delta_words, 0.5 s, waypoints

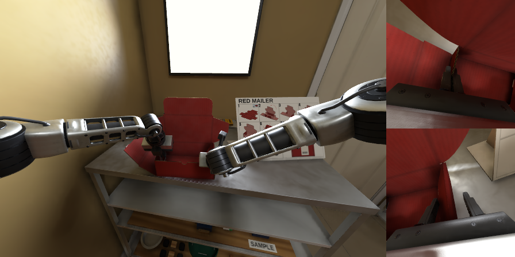R 83 353 430, 6 64 77, 100 0 -8, 59. L -135 355 476, 1 89 46, 100 0 -2, 2. Base. Camera 1256, 0 43 90, 100 0 0

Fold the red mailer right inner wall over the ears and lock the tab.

R right 2 down 3 away 3 tipnear 10 tipleft 1 close 1 L left 2 down 5 tipaway 0 close 2 B500500500
